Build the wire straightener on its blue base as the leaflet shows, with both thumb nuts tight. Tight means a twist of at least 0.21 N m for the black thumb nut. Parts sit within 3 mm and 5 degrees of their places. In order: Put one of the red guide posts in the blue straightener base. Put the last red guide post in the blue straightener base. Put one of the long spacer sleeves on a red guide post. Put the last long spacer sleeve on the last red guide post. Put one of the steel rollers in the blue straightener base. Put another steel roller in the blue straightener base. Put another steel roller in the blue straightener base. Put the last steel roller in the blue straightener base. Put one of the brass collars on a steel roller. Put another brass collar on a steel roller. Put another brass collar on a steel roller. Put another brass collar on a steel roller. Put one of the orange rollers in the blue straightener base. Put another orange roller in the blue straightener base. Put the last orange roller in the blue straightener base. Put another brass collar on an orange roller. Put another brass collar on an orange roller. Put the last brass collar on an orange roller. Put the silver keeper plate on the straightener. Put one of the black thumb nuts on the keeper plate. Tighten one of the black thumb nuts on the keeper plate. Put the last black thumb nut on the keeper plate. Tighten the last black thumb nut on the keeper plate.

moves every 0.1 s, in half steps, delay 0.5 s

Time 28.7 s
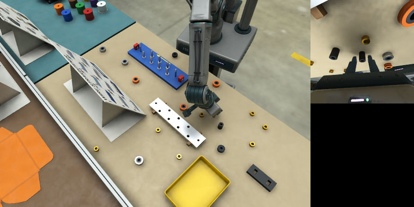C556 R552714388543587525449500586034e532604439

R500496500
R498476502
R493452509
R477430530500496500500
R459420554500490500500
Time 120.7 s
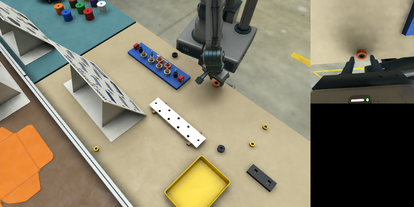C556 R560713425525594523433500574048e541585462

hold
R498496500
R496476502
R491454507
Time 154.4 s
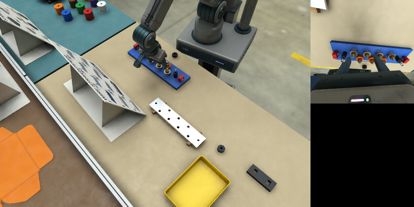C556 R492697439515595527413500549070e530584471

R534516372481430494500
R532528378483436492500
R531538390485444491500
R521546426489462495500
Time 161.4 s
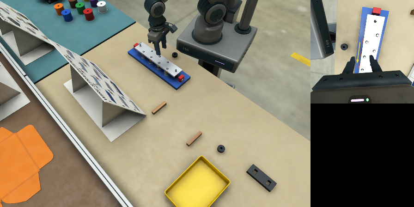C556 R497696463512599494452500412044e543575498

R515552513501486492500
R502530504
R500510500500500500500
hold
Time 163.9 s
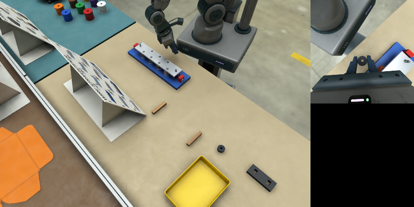C556 R514701468541591503507500400029e534577496

R500522478
R499512488500502500500
hold
R500502500
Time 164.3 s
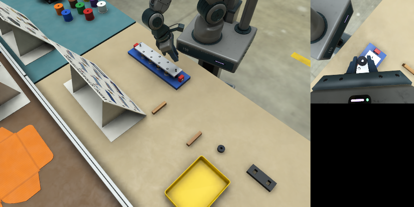C556 R512693444542591498494501400029e532578491

hold
hold
R502504500
R502508500
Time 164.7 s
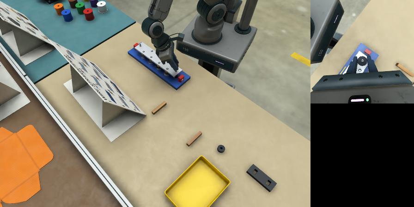C556 R512697437542591496490500400029e527580487

R504512500
R504512500
R508510499
R508508499
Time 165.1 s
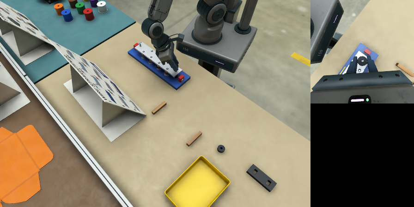C556 R512697437542591496490500400029e527580487

R502506500
R500508500
hold
hold
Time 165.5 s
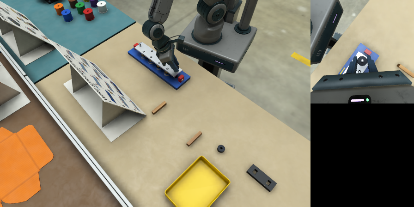C556 R513699436542591496490500400029e525581486

hold
R500504500
R500508500500500500515
hold
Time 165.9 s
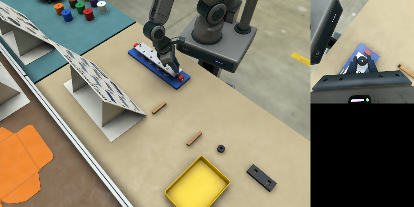C556 R513701436542591496490500400029e525581486

hold
hold
R500498500
R500486500
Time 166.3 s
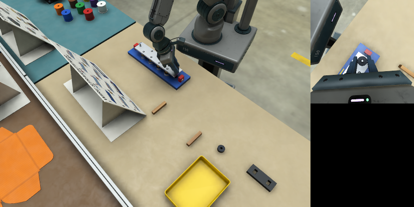C556 R513702436542591496490500400029e524582486

R500474502500494502500
R498476504499472514500
R496488504499446526500
R496496504495430533500
R494500505491426533500
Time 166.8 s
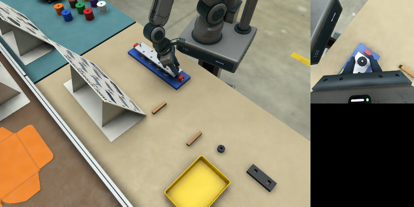C556 R513702436542591496490500400044e524582485

R494504503487424533500
R492510499483426530500
R496520496484440524500
R496526498487460515500
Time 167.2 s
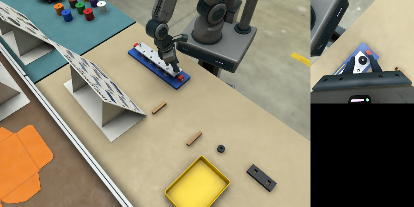C556 R513698437533594503510500400044e529580486

R500520498493480507500
R500510500498494502460
R500502502500500500460
R498500500500500500460
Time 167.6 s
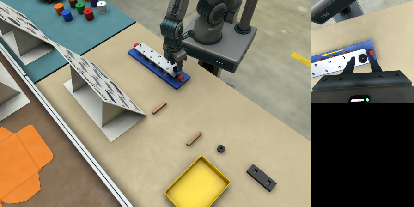C556 R512699437508600505561500420044e538577488

hold
R500500500
R498500502500500500490
R498500502500500500490
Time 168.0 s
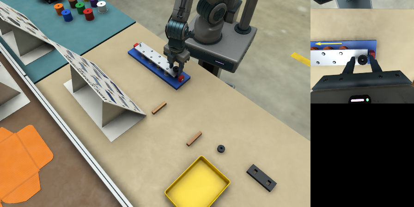C556 R512702437500600500575500434044e538577488

R498502502500502500490
R498504502500508500500
R498504502500546500500
R498504502500586500500
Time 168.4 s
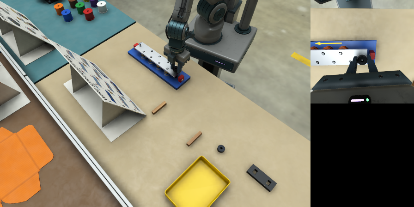C556 R512702436500600500575500434029e538577488

R498504502500608500500
R498504502500612500500
R498504502502614500500
R498504502502614500500
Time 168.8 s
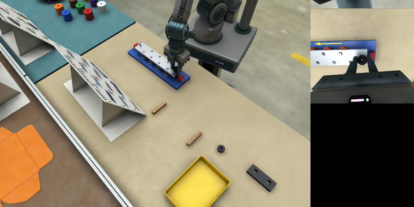C556 R512702436500600500574500432029e538577488

R498504504502614500500
R498504504502614500500
R498504504502614500500
R498504504502614500500
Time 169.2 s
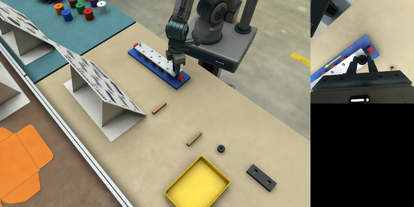C556 R512703436500600500514500401029e540577487

R498504504502612500500
R498504504502612500500
R498504504502614500500
R500504504502614498500
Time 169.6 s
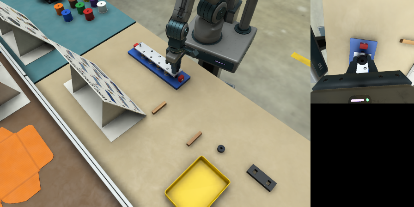C556 R512703436500600499438499422029e541577486

R500504504502614498500
R500504504502614498500
R500504504502614498500
R500504504502614498500
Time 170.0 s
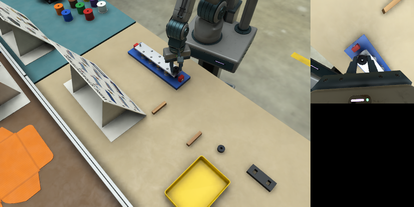C556 R512703436499600499400499491029e543577485

R500504504502614498500
R500504504502612498500
R500504504502612498500
R500504502502614498500
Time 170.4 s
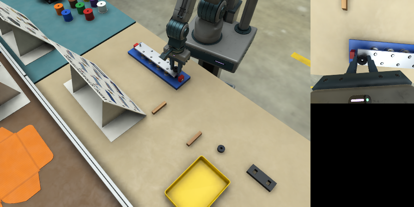C556 R511703436499600499425500566029e544577484

R500506502502614498500
R500506502502614500500
R500506502502614500500
R500506502502614498500
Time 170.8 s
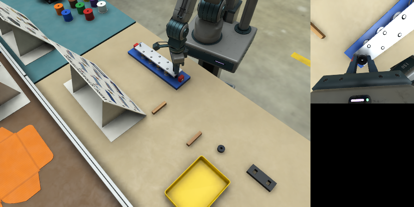C556 R511703436499600500496500600029e545577483

R500506502502614498500
R500506502502612498500
R500506502502612500500
R500506502504606498500
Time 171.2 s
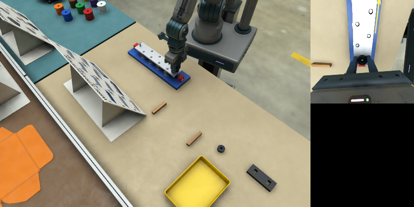C556 R511703436500600499570501572029e547577482

R500506502502570498500
hold
hold
hold
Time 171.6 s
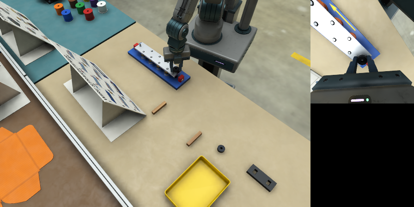C556 R512703437500600499600500499029e548577481

R500504502502502500515
R500504502502502500511
R500504500
hold
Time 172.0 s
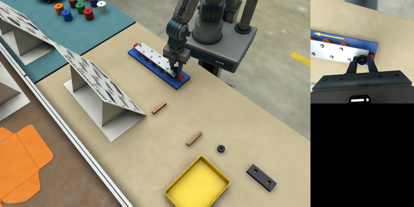C556 R512703437500600500587500451029e549577480

R500500500498476500500
R500500500498432500500
R500500500500398500500
R500500500500388500500
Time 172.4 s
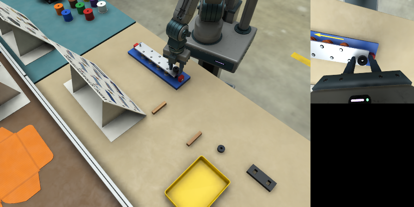C556 R512703437500600500587500450040e549577480

R500500500498388500500
R500498502498386500500
R500498502500386500500
R500500500500388500500
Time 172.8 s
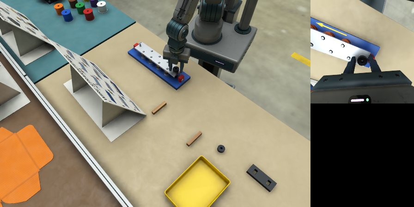C556 R512703437500600500598500480040e549577480

R498500500500388500500
R498500500500386500500
R500500500500386500500
R500500500500386498500
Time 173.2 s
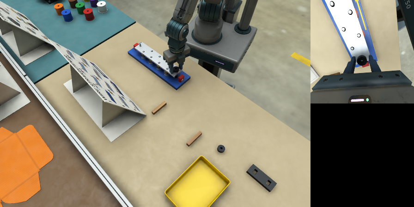C556 R512703437500600500581501558040e547577482

R500500500500388498500
R500500500498388500500
R500500500498386500500
R500500500500386500500
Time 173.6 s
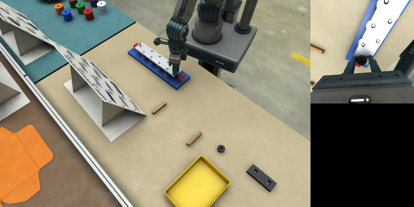C556 R512703437500600500513500599040e546577483

R500500500500388500500
R500500500500388500500
R500498502498386500500
R500500500498386500500
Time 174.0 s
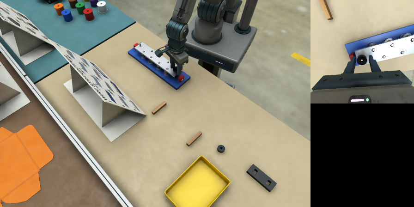C556 R512703437500600500436500577040e544577483

R500500500500386500500
R500500500500386500500
R498500500500388500500
R500500500500388500500
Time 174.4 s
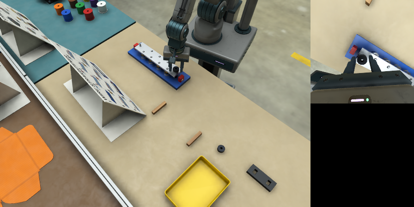C556 R512703437500600500400500506040e543577484

R500500500500386500500
R500500500500386500500
R500500502498388498500
R500498500498388498500
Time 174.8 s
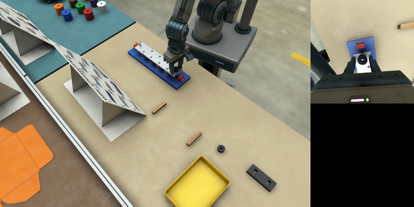C556 R512703437500600500428500430040e542577485

R498498500500412500460
R500500500500454500500
hold
hold
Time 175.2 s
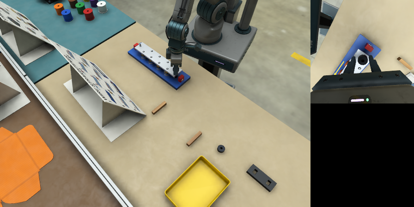C556 R512703437500600500502500400040e540577486

R498502502500526500500
R500502502500570500500
R500502502502602500500
R500502502502614500500
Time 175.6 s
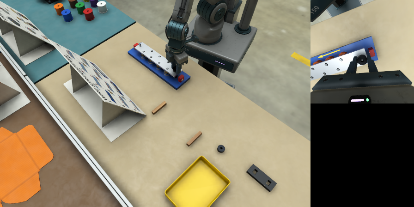C556 R512703436500600500551500414029e539577487

R500502502502616500500
R500502502502616500500
R500502502502616500500
R500502502502614500500
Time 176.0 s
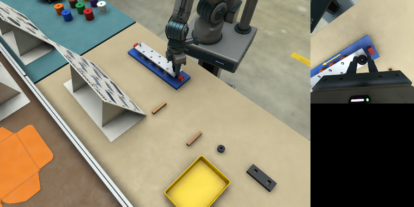C556 R512703436500600500522500402029e539577487

R500502502502614500500
R500502502502614500500
R500502502502614500500
R500502502502614498500
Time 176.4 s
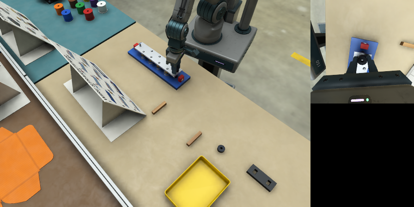C556 R512703436500600499443500418029e541577486

R500502502502614498500
R500502502502614498500
R500502502502614498500
R500502502502614498500
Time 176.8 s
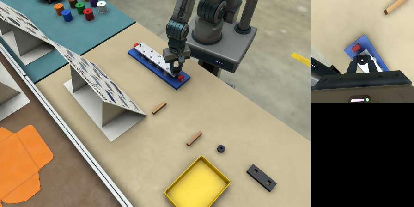C556 R512703436499600499401499486029e543577485

R500502502502614498500
R500502502502614500500
R500502502502614500500
R500502502502614500500
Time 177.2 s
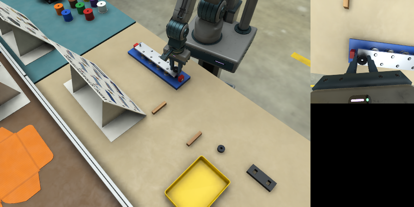C556 R512703436499600500422500563029e544577484

R500502502502612500500
R500502502502612500500
R500502502502614498500
R500502502502614498500
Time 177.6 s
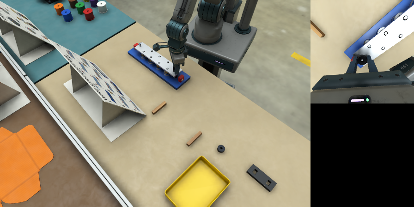C556 R512703436500600500494500600029e545577483

R500502502502614498500
R500502502502614500500
R500502502502614498500
R500502502502612498500
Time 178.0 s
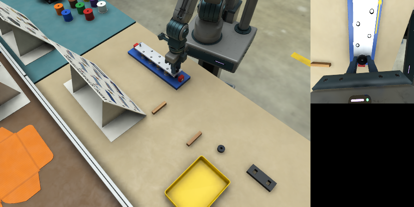C556 R512703436499600500569501573029e547577482

R500502502502588498500
R500502502502546498500
hold
hold
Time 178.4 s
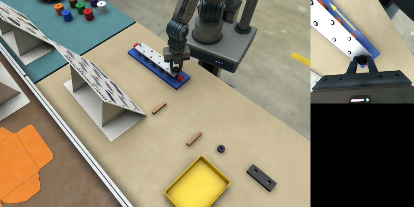C556 R511703437499600499600501499029e548577481

R500502502502498500514
R500502502502498500511
hold
hold
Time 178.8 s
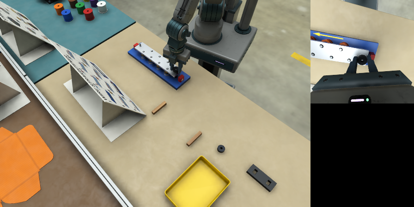C556 R511703437500600500587500450029e549577480

hold
hold
R500500498500492500500
R500500498498454500500
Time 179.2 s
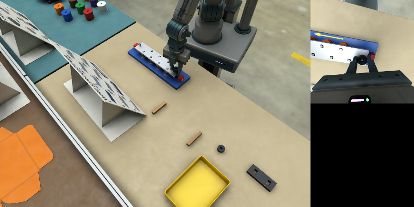C556 R511703437500600500587500450029e550577480

R500500500498412500500
R500498502500392500500
R500498500500388500500
R500500500498386500500
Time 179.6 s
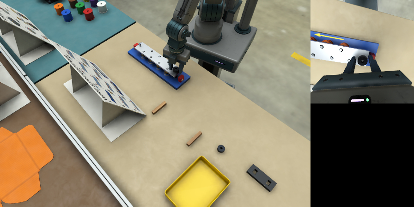C556 R512703437500600500587500451040e549577479

R498500500498386500500
R500500500500388500500
R500500500500388500500
R500500500500386500500
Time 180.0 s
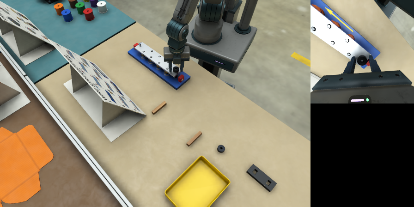C556 R512703437500600500599500510040e548577480

R500500502500386500500
R500500500500388498500
R500500500500388498500
R498500500498386500500
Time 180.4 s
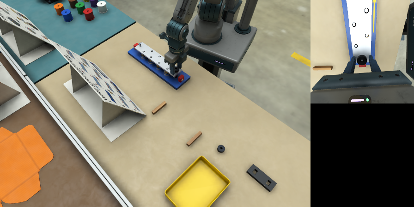C556 R512703437500600500560500580040e547577482

R500500500498386500500
R500500500500386500500
R500500500500386500500
R500500500500388500500
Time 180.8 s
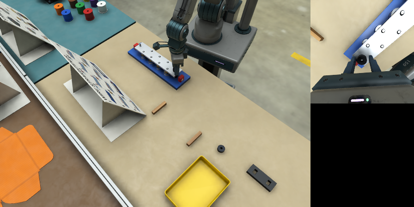C556 R512703437500600500483500598040e545577483

R500500500498388500500
R500500500498386500500
R500500502500386500500
R500500502500388500500
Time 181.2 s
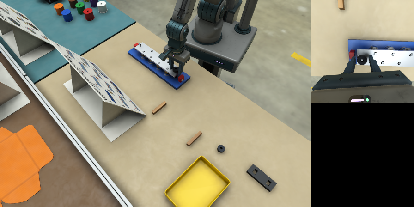C556 R512703437500600500416500554040e544577484

R500500500500388500500
R498500500500386500500
R500500500500386500500
R500500500498386500500
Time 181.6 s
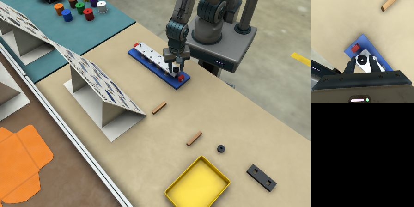C556 R512703437500600500403500474040e542577485

R500500500498388500500
R500500500500388500500
R500500500500394500460
R500500500500432498500
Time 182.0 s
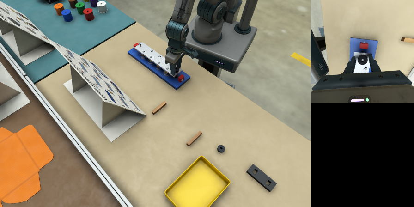C556 R512703437500600500453500412040e541577485

R500498500500474498500
hold
R498500502500508500500
R498500502500548500500
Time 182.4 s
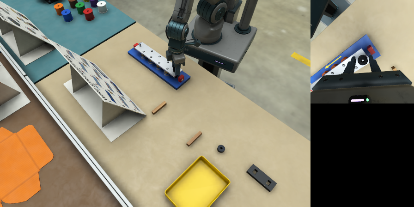C556 R512704437500600500532500405040e539577487

R500500502500590500500
R500500502502610500500
R500500502502614500500
R500500502502616500500
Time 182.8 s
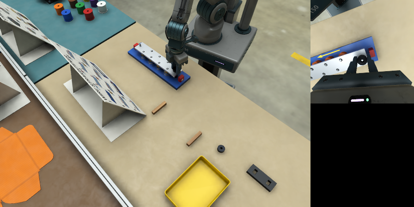C556 R512703436500600500551500414029e538577487

R500500502502616500500
R500500502502614500500
R500500502502614500500
R500500502502614500500
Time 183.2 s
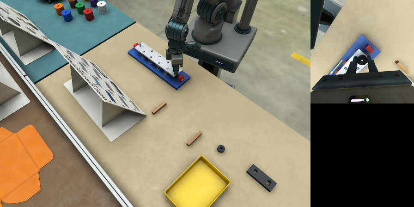C556 R512704436500600500492500400029e539577486

R500500502502614500500
R500500502502614500500
R500500502502612498500
R500500502502612498500
